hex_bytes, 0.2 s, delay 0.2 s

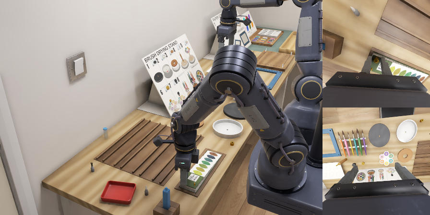R 280 519 1447, 0 100 0, -51 0 -86, 110. L 63 755 873, 0 100 0, 20 0 98, 26. Camera 790, -1 48 87, 100 2 0

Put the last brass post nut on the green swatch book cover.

8007FF8008008008000007F880E7D27FB7FB7DBC38
